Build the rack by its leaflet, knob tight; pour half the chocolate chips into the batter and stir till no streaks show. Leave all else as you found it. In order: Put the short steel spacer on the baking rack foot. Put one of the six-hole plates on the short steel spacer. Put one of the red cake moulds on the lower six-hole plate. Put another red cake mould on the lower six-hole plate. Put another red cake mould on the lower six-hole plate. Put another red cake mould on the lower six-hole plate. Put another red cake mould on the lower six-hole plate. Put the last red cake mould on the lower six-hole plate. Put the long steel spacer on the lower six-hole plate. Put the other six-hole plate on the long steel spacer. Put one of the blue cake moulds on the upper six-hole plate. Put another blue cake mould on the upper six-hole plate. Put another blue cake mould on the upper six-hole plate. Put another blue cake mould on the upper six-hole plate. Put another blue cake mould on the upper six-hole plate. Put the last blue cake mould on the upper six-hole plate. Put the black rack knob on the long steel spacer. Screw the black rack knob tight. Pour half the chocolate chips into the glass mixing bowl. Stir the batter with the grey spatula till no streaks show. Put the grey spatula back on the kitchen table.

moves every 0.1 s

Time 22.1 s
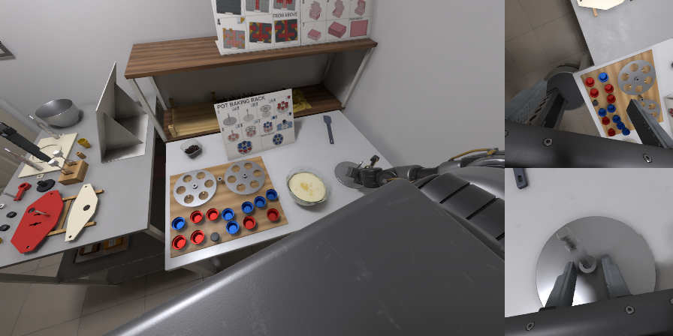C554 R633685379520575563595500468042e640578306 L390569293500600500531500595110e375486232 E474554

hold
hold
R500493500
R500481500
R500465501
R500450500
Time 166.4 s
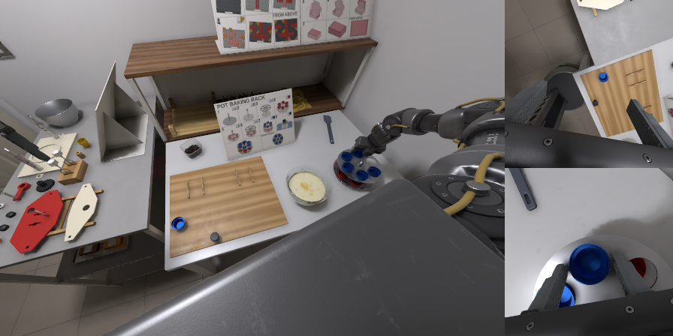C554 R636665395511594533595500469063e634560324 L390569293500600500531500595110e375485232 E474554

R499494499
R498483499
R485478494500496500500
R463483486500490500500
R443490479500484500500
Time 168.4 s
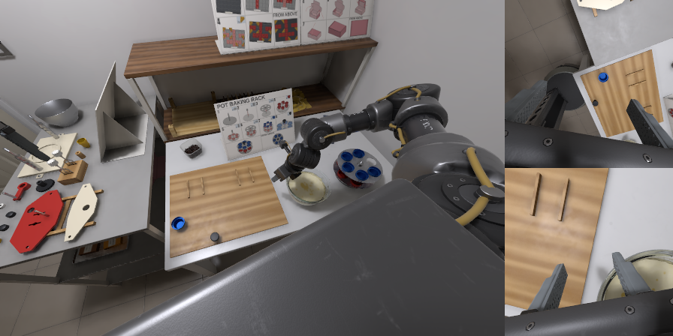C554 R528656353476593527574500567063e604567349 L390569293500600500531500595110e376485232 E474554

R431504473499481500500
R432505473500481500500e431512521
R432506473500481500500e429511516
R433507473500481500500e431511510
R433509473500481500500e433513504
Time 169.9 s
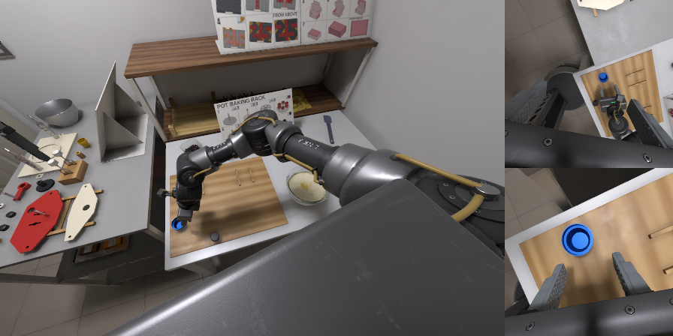C554 R431670313465594496488500599063e510582341 L391569293500600500531500595110e376485232 E474554

R465512486500490500500
R481511493500494500500
R493506498
hold
hold
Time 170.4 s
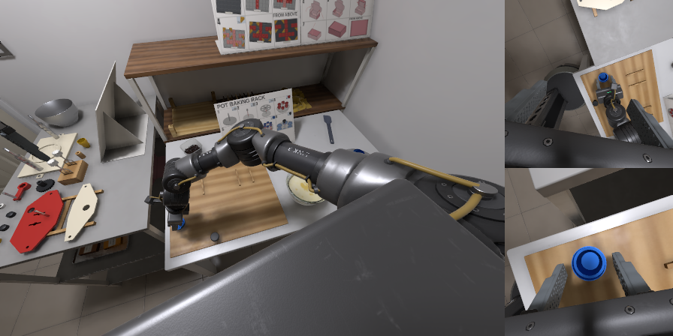C554 R424673310466594493481500598063e501583333 L390569293500600500531500595110e375485232 E474554

R501500500
hold
hold
hold
R501500500
hold
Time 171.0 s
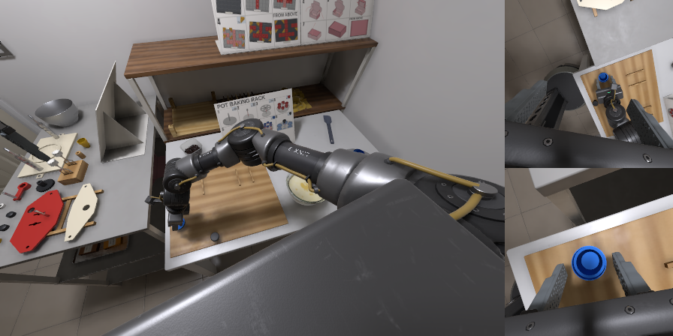C554 R424673310466594493481500598063e501583334 L390569293500600500531500595110e376486232 E474554

hold
hold
R500507500
R501514499
R501519499
R501517499
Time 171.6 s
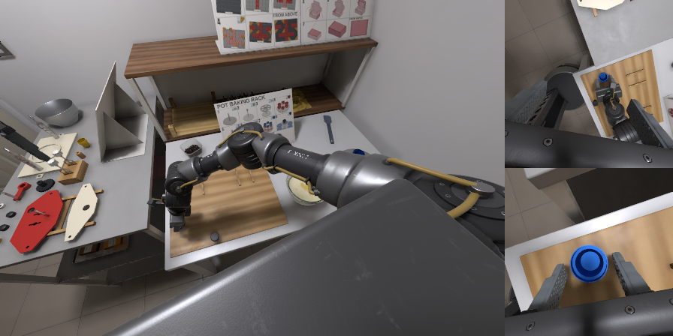C554 R424677310466594493481500598063e501586332 L390569293500600500531500595110e376486232 E474554

R501511500
hold
hold
hold
R500500500500500501477
hold
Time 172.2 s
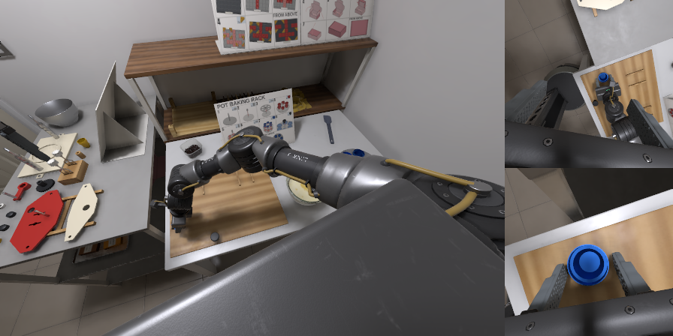C554 R424680310465594493481500598060e502588331 L391569293500600500531500595110e376486232 E474554

hold
hold
R500493500
R500482500
R500464500e499476512
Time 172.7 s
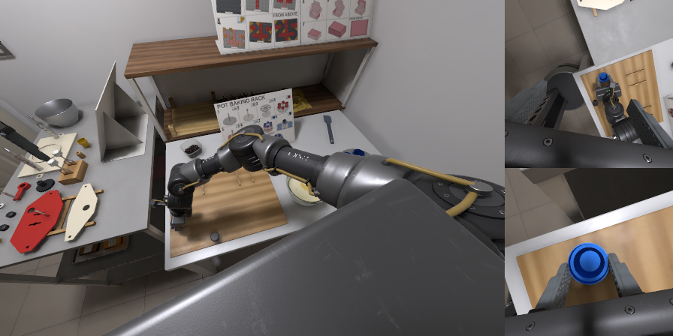C554 R424677310465593493481500598051e502587333 L391569293500600500531500595110e376486232 E474554

R501446500
R506434503500501499500
R516432507500502499500
R532441515500506499500e525464529
R549459524500514500500e541474533
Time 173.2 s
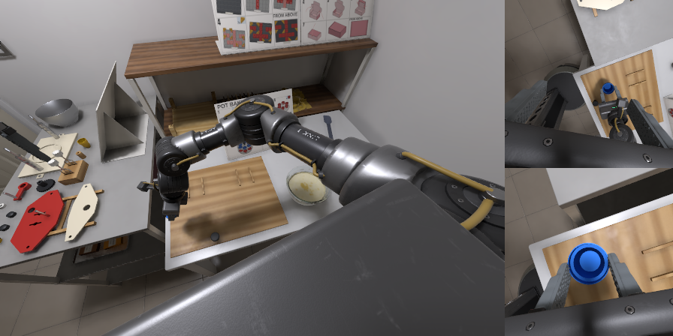C554 R430649313465594495484499599051e507570344 L391569293500600500531500595110e376486233 E474554

R562477530500520500500e552484533
R568491533499521500500
R569497533499520499500
R569500533499519499500
R569501533500519499500e564497516
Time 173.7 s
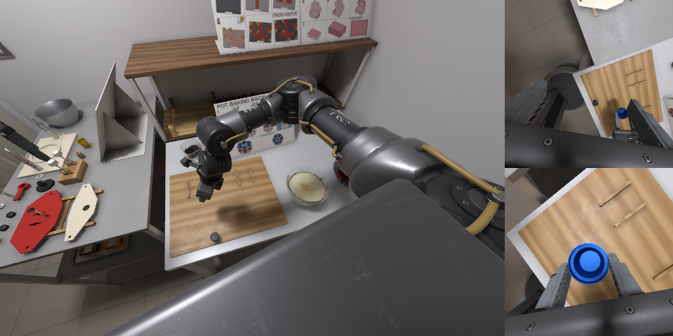C554 R461643328465593506516500599051e534566357 L390569293500600500531500595110e375486232 E474554

R570501534500520500500e568496512
R571501533500520500500e569495507
R571501532500519500500e572496502
R570500530500519499500e571495498
R571500529500519499500e571495491
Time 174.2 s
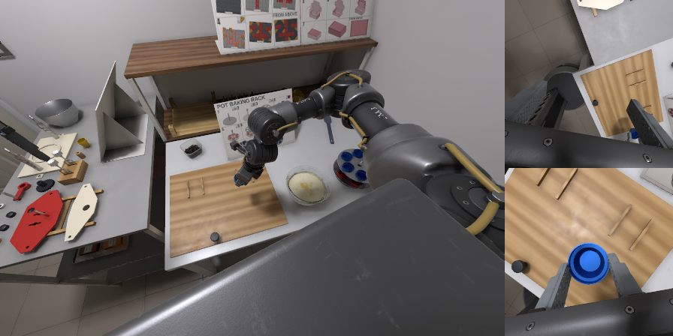C554 R494643344468593517547500588051e569564360 L390569293500600500531500595110e375486232 E474554

R571500528500520500500e573494485
R571500527500519500500
R572500526500519500500
R573500525500519500500
R573500523500520500500
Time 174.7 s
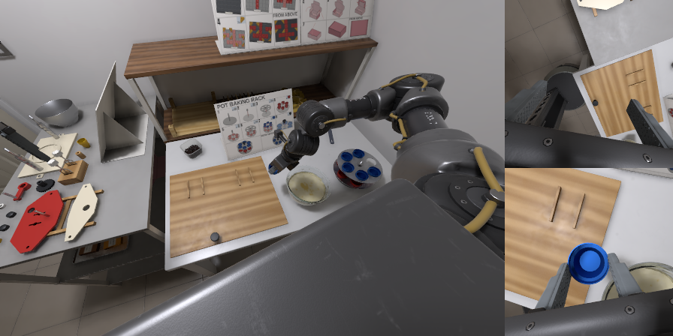C554 R529643357475593526573500568051e604561349 L390569293500600500531500595110e375486232 E474554

R573500522500520499500
R573500521500519499500
R574500520500519500500
R574500518501519500500
R575500517501520500500
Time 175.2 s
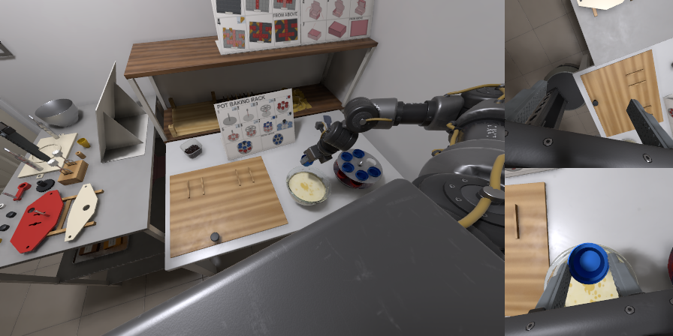C554 R565643367485594532591500541051e631556329 L390569293500600500531500595110e375486232 E474554

R575500516500519500500
R575500515500519500500
R575500513500519500500
R575500513500520500500
R575499513500519500500e513494474
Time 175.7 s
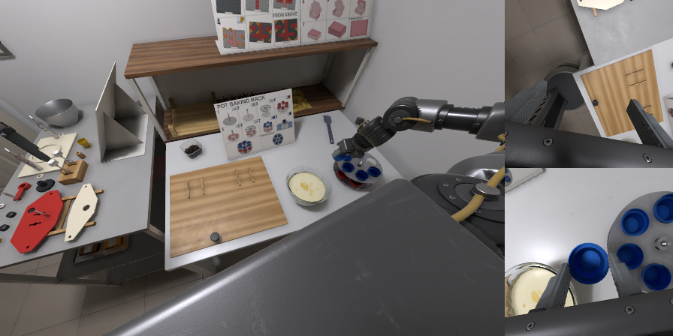C554 R601644375496594535599500510051e643551311 L390569293500600500531500595110e375486232 E474554

R575499513501519499500e510497479 Le502501499
R575500512500519499500
R576500512500520500500
R570509511500518500500
R561523510501516499500
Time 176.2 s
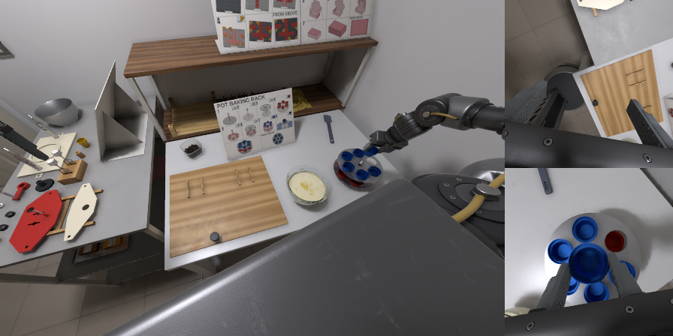C554 R638643381507594534598501478051e646548305 L390568293500600500531500595110e376485232 E474554

R543534508500511499500
R523535504500506499500
R507526501
R499513499
R498503499
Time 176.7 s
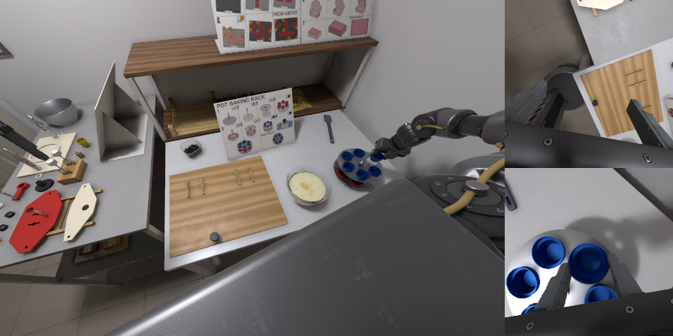C554 R650656383511594533595500468051e643552311 L390568293500600500531500595110e376485232 E474554

hold
hold
hold
hold
R499501500
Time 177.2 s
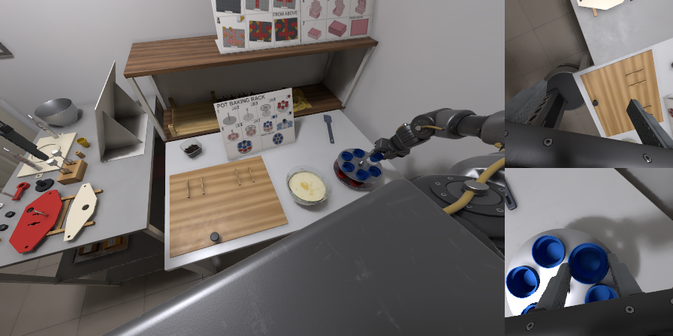C554 R649657383511594533595500468051e643552311 L390568293500600500531500595110e376485232 E474554

R498500500
hold
hold
hold
R500508501
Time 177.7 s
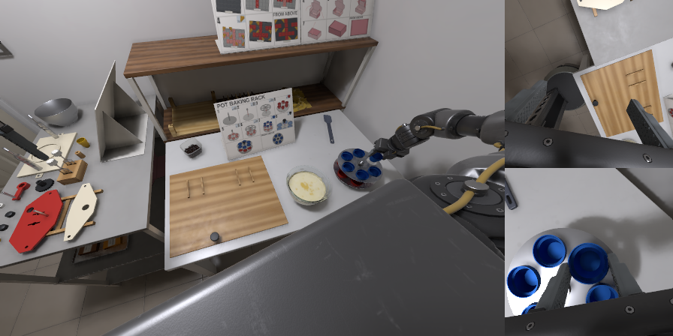C554 R649657383511594534595500468051e643552311 L390568293500600500531500595110e376485232 E474554

R500516501
R500521501
R500519501
R500512500
hold
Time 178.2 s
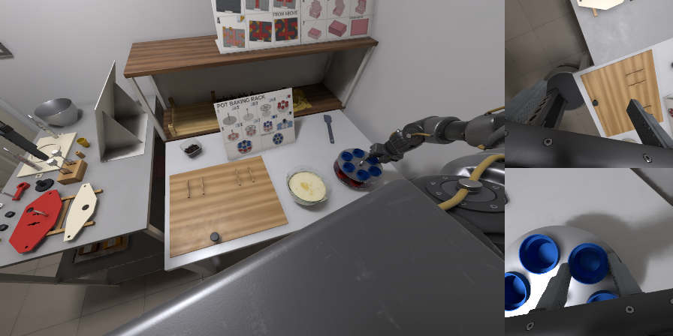C554 R649665384511594533595500468051e640556315 L390568293500600500531500595110e376485232 E474554

R500500499
hold
hold
R500500501500499500512
hold
R500500500
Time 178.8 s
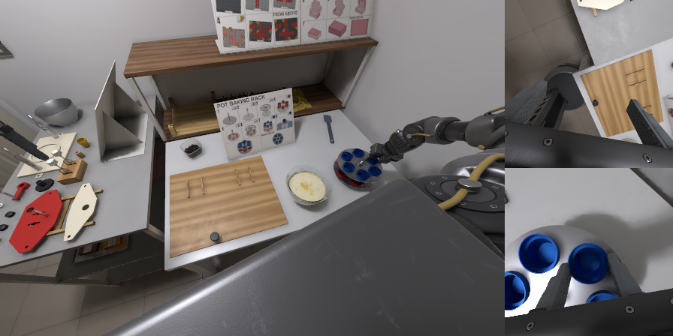C554 R649665384511594534595500469056e640556315 L390568293500600500531500595110e376485232 E474554

hold
hold
hold
R500493500
R499481500
R488471497501497501500
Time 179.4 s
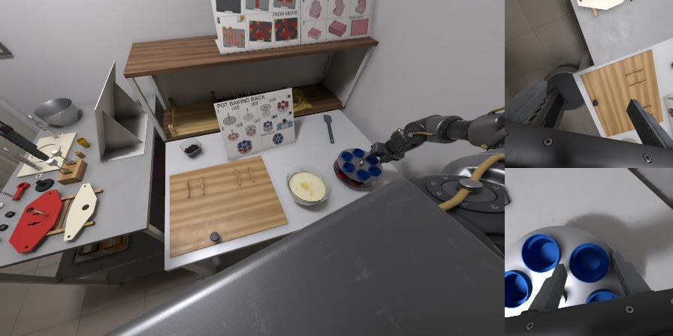C554 R649662384511594534595500469063e641555314 L390568293500600500531500595110e376485232 E474554

R470467492502490501500
R449473487503483501500
R434485483504478501500
R427496481504476501500
R424500481505475502500
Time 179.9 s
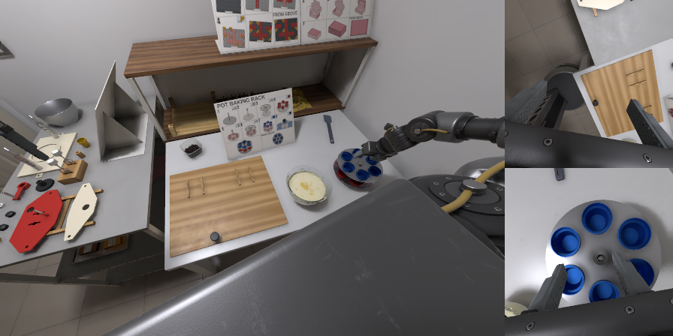C554 R625652378500592540600502496063e646549306 L390568293500600500531500595110e376485232 E474554

R424500481505475502500
R424500479505475502500
R424500478504475502500
R425499478504475502500
R425499477504475502500
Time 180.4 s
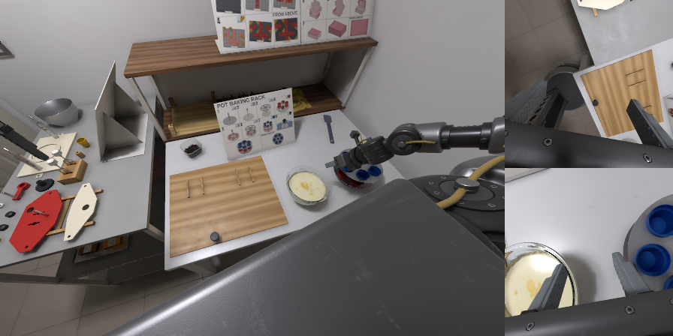C554 R589652368480588543593503537063e644551310 L390568293500600500531500595110e376485232 E474554

R426500475505475502500
R427500474505476502500
R428499472505476502500e480518529
R428499470503475500500e475520534
R430499469502475496500e465522542
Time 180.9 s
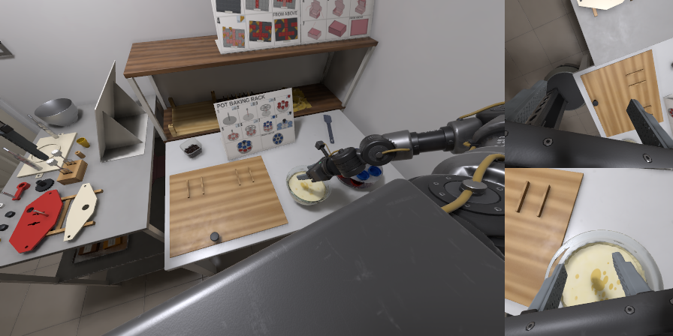C554 R553651354462584538570500571063e635559322 L390568293500600500531500595110e376485232 E474554

R431502464499475492500e450524552
R432501464499475489500e430521562
R434501463498476487500e409515569
R436501462498476487500e388505565
R437501461498476486500e372497556
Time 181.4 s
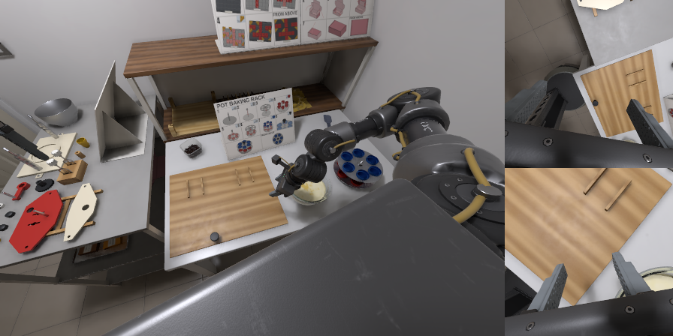C554 R521652336464591520535493593063e600568350 L390568293500600500531500595110e376485232 E474554

R438500460499476486500e364492539
R439501459499477486500e365490520
R439500457498476486500
R441500457498476486500e384486487
R440500457498476486500e391480476
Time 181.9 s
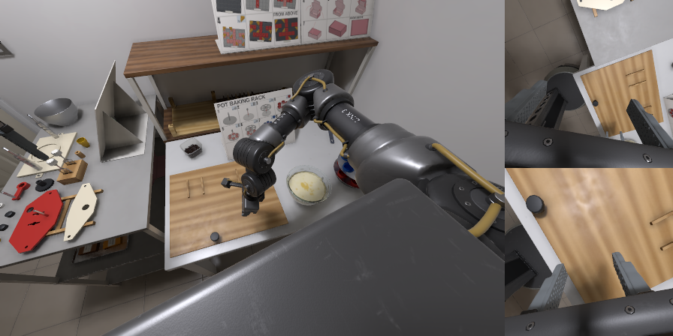C554 R492652316480598506493492599063e539564358 L391568293500600500531500595110e376485232 E474554

R442505459498475486500e403484467
R444513460498474486500e416497460
R453526465498478488500e435515459
R464543474499486493500e457533464
R478549485e481543475
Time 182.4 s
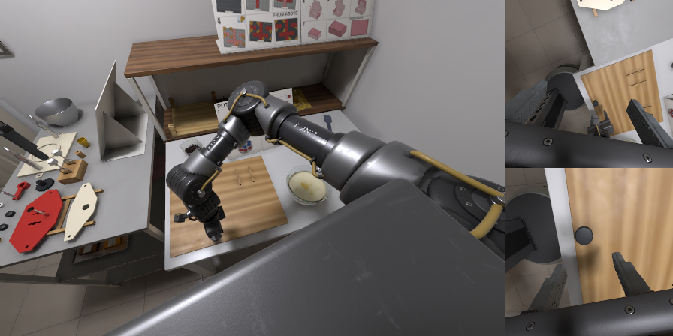C554 R467662299500600500457500590063e502566341 L391568293500600500531500595110e376485232 E474554

R491544494
R498529499
R501514501
hold
hold
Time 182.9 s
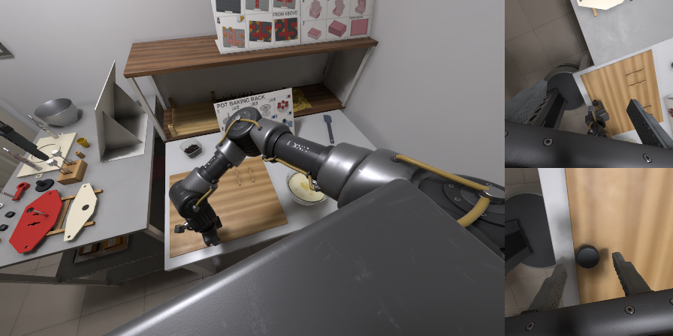C554 R465675297500600500456500590063e501577336 L390568293500600500531500595110e376485232 E474554

R500499500500500500500
hold
hold
R500500500
hold
hold
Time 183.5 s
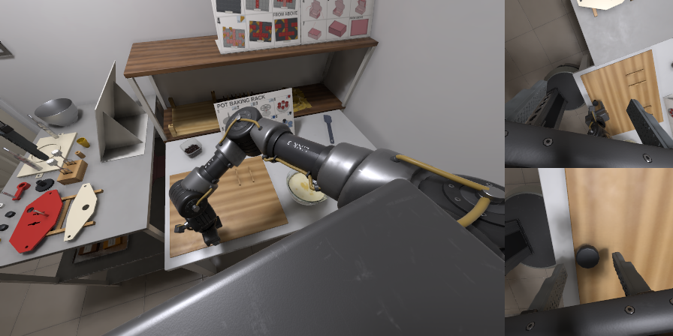C554 R465674297500600500456500590063e501576336 L391568293500600500531500595110e376485232 E474554

R500500499
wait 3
R501507500500500500483
R500515500
R500520500
R500518499
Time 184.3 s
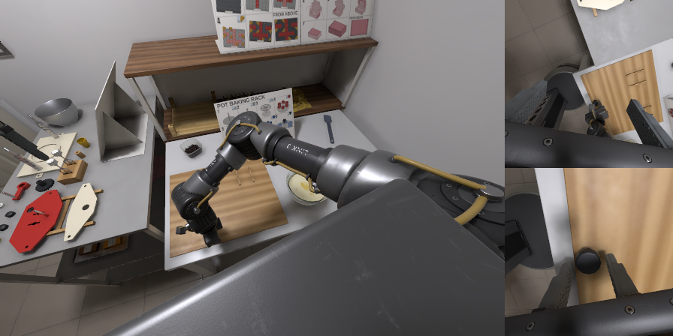C554 R464679297500600500456500590046e501580335 L390568293500600500531500595110e376485232 E474554

R501512500
hold
hold
hold
hold
R500500500500500500460
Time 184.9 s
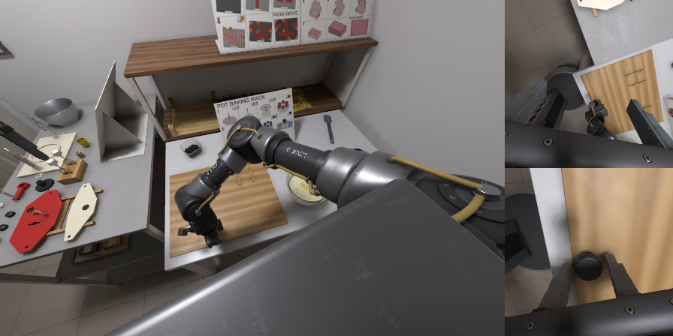C554 R465682297500600500456500590046e501582334 L390568293500600500531500595110e376485232 E474554

R500500500500500500460
R500500500500500500460
R500499500500500500465
R500498500
R500488500
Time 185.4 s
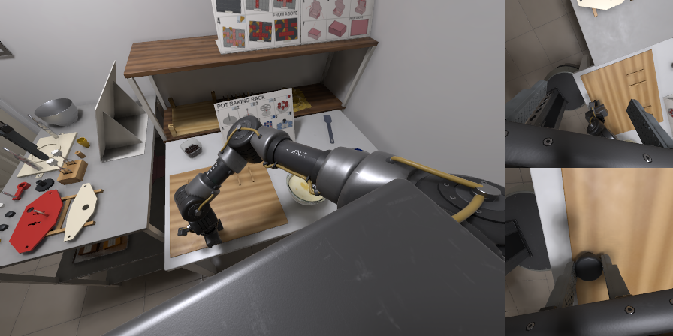C554 R465682297500600500456500590034e501582334 L390568293500600500531500595110e376485232 E474554

R500475500
R500456500e497467511
R502442500
R509434504e500442516
R521436510499497499500e509438519
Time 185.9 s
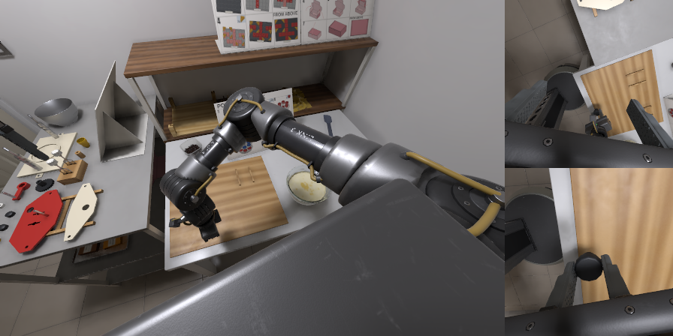C554 R467657298499600501456499590034e501566339 L391568293500600500531500595110e376485232 E474554

R538450518499486499500e526447526
R553467525499475499500e543464531
R563483530500470499500e554479534
R567494532500470499500e562490531
R568500532500471500500e568495529
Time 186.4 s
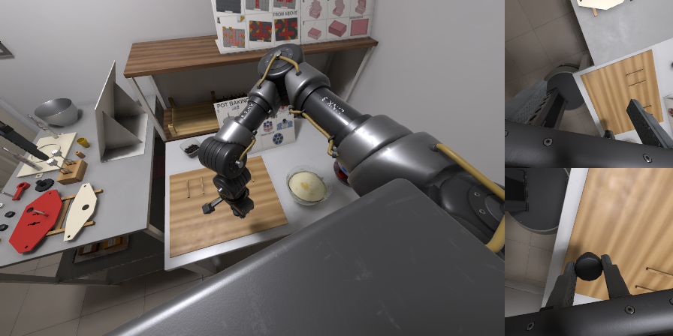C554 R493645311500600500423500564034e520549353 L390568293500600500531500595110e376485232 E474554

R566500531500472500500
R566500531500473499500
R567500531500473499500
R566500531500472500500
R566500531500472500500
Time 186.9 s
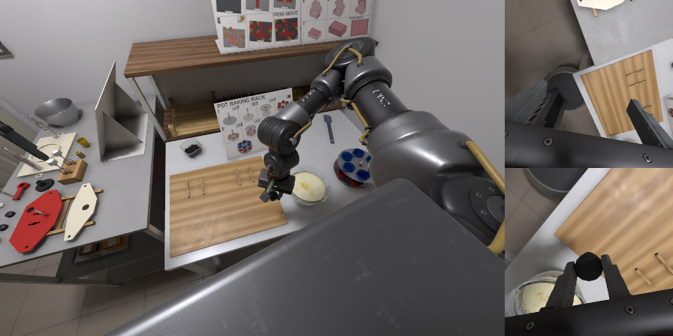C554 R525645326499600500403500523034e561548362 L390568293500600500531500595110e376485232 E474554

R566500531500472500500
R566500531500472500500
R566500531501472500500
R565500531501472499500
R566500532501472499500
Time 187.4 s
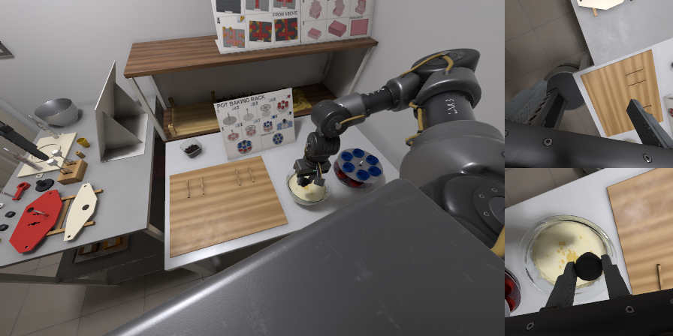C554 R556646342500600500403500477034e607549349 L390568293500600500531500595110e376485232 E474554

R565500532500472500500
R566500531500472500500
R566500531500472500500
R565500531501472500500
R565500532501471500500
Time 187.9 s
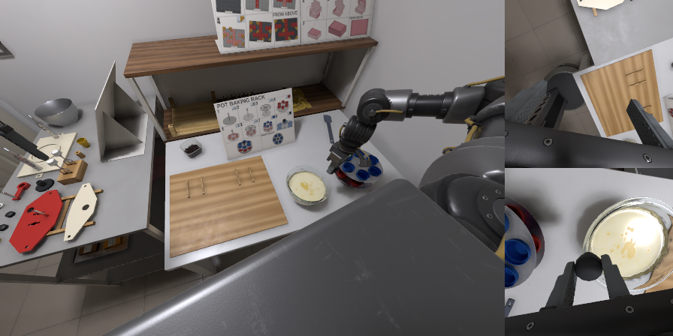C554 R588646357499600500423499436034e632550328 L390568293500600500531500595110e376485232 E474554

R565500532501471499500
R565500532500472499500
R565500532500472499500
R565500531501472499500
R562504530501472499500
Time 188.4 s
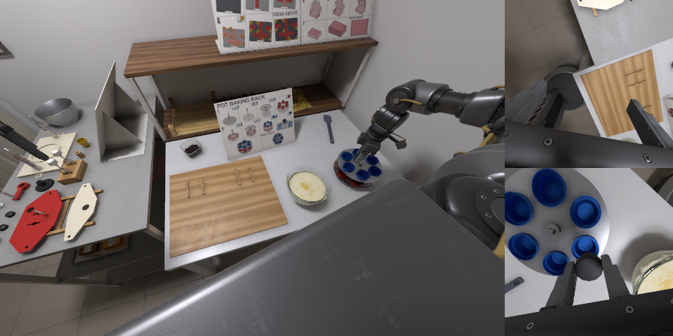C554 R620646372499600500460499408034e638551320 L390568293500600500531500595110e376485232 E474554

R555509527501474499500
R537518519500483499500e488501518
R518522511
R504516505
R500507501501499500500
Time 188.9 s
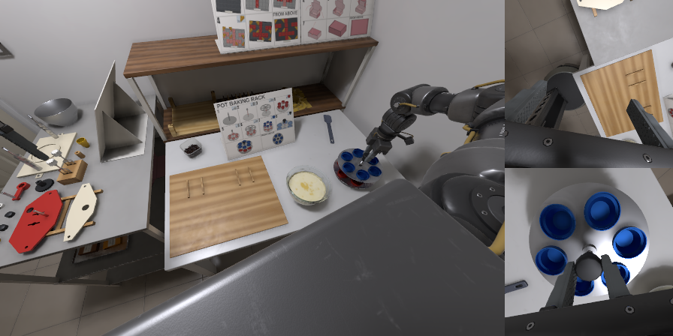C554 R633653379500600499478500402034e633552326 L390568293500600500531500595110e376485232 E474554

hold
hold
hold
R498504501
R496509501
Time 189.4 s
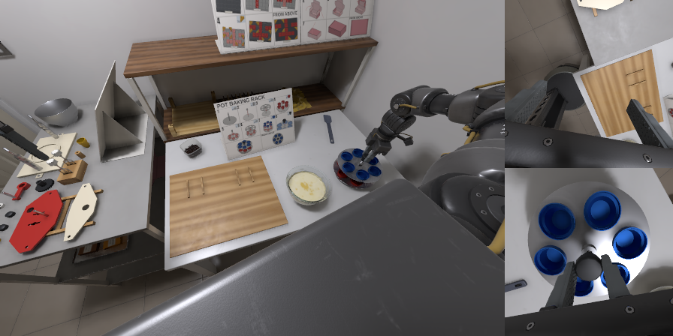C554 R633654379500600500479500402034e633552326 L390568293500600500531500595110e376485232 E474554

R497512500
R499511499500504500500
R500511499500523500500
R501511499499543500500
R500504501499556501500
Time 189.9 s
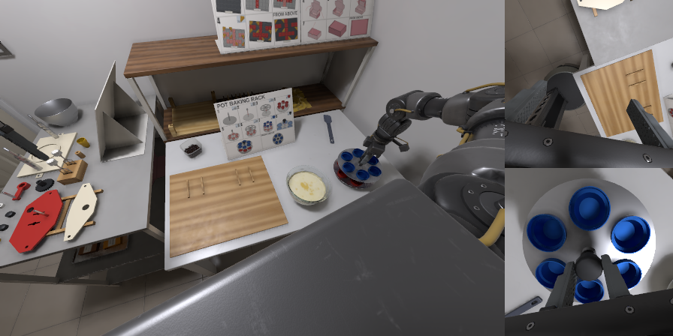C554 R632658379501600500446500416034e632554327 L390568293500600500531500595110e376485232 E474554

R498501500500560501500
R498501500500561500500
R498501500500561500500
R498501500500561500500
R498501500500561500500
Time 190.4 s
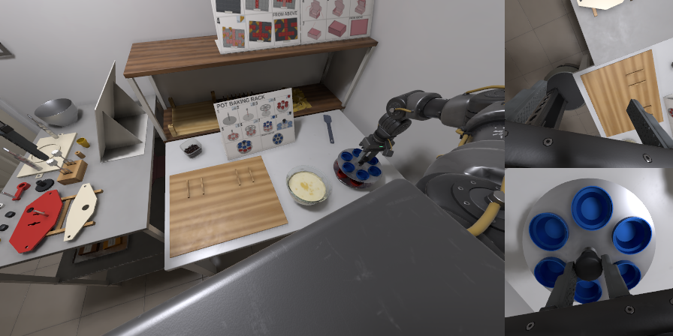C554 R633658379500600500400500501034e632555327 L390568293500600500531500595110e376485232 E474554

R498501500500560500500
R498501500500561500500
R498501500500560500500
R497501500500560500500
R497501500500561500500
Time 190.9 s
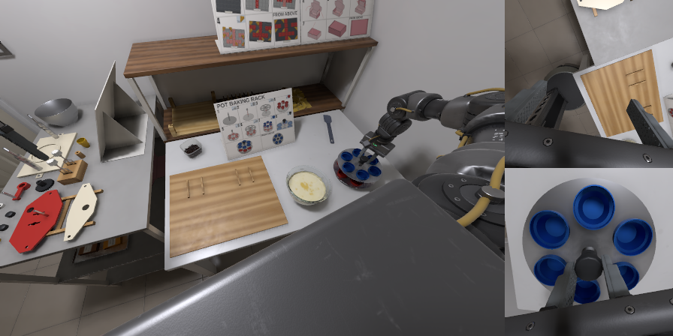C554 R633658379500600500447500585034e632557326 L390568293500600500531500595110e376485232 E474554

R497501500500561500500
R497501500500561500500
R497501500500560500500e500500501
R497501501500560500500
R497501501500560500500
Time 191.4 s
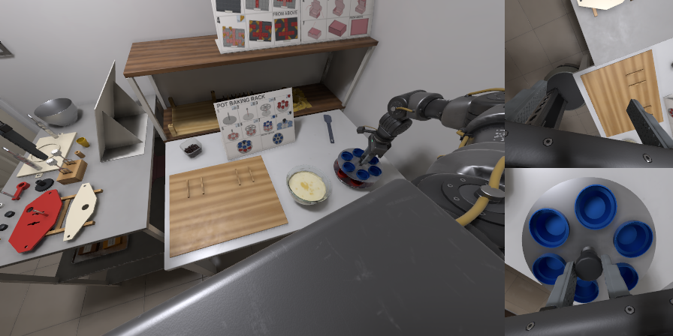C554 R633658379500600500544500590034e633557326 L390568293500600500531500595110e376485232 E474554

R497501501500561500500
R497501501500561500500
R497501501500560500500
R497501501500560500500
R497501501501561500500
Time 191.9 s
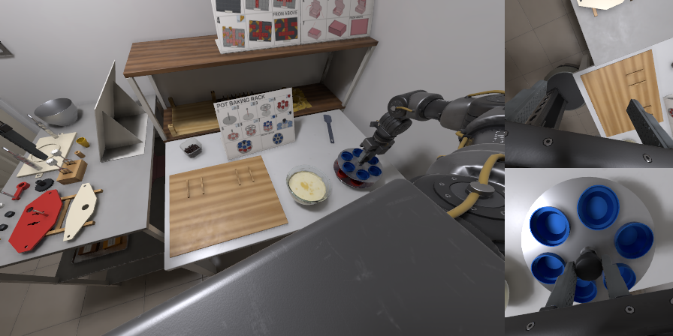C554 R633658379500600500599500511034e633558326 L390568293500600500531500595110e376485232 E474554

R497501501501561500500e500498501
R498501501500560500500
R498501501500556500500
R498501501500538500500
R498501501500517500500
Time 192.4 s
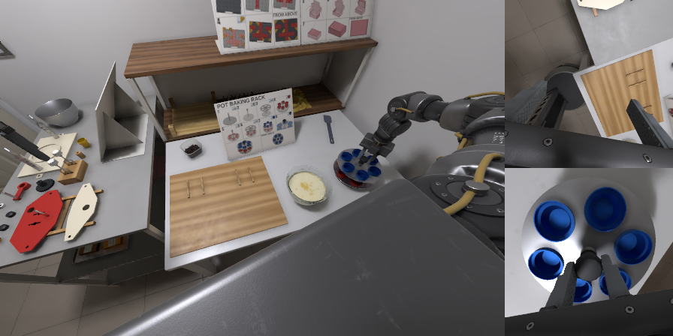C554 R633659379500600500575500434034e633559326 L391569293500600500531500595110e376485232 E474554

R498501501500504500500
hold
hold
R498501501500500500512
hold
hold
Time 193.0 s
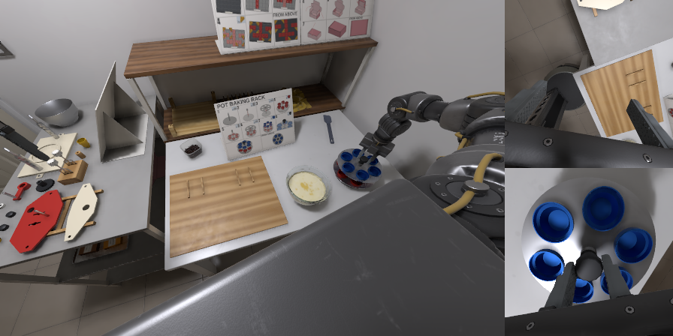C554 R632659379500600500574500433042e633559326 L390568293500600500531500595110e376485232 E474554

hold
R500499500500488500500
R500499500500466500500
R500499500500448500500
R500500500500441500500
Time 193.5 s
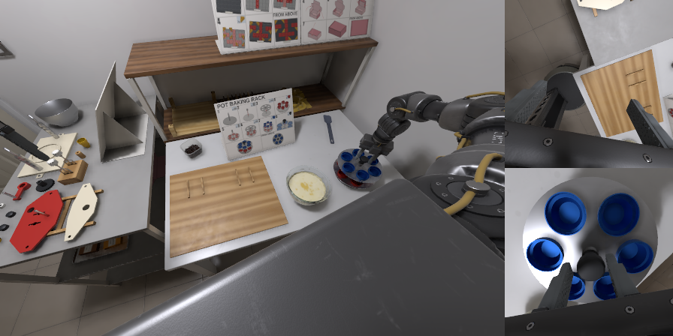C554 R632659379500600500593500464046e633559326 L390568293500600500531500595110e376485232 E474554

R500500500500440500500
R500500500500440500500
R500500500500440500500
R500500499500439500500
R500500499500440500500
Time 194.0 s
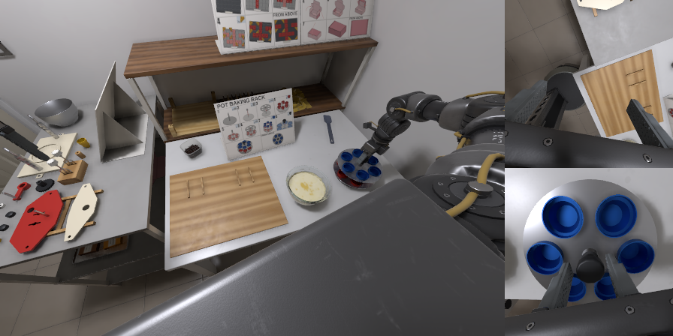C554 R632659379500600500580500560046e633559326 L390568293500600500531500595110e376485232 E474554

R500500500500440500500
R500499500500440500500
R500499500500440500500e500496502
R500500500500440500500
R499500500500440500500
